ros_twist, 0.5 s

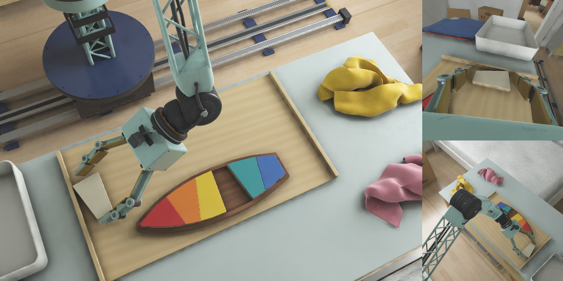R 863 -206 839, 7 -82 -57, -100 -8 0, 124. Camera 1269 -149 1804, -38 23 -89, 45 89 4

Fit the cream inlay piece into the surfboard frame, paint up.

twist: {linear: {x: 0.000, y: -0.001, z: 0.001}, angular: {x: 0.00, y: 0.00, z: 0.00}}
gripper: {position: 0.097}
